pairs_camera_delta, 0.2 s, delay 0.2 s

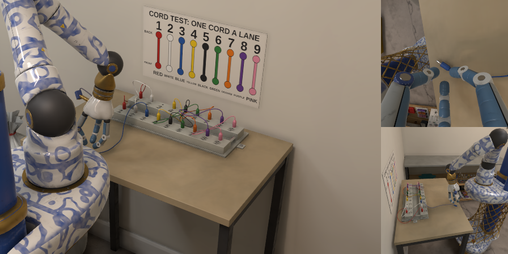R -298 43 1706, -28 88 38, 88 7 48, 21, tips 0 -18 146, 16 9 147, -16 9 147. Base. Camera 940, 5 -87 -49

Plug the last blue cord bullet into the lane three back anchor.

position x=+0 y=+5 z=+3 rotation rx=+0.1 ry=-0.1 rz=+0.3 grip=-1 thumb thumb_x=+0 thumb_y=+0 thumb_z=+1 index index_x=+0 index_y=+0 index_z=+0 middle middle_x=+0 middle_y=+0 middle_z=+0 | base forward=+0 left=+0 turn_left=+0.0
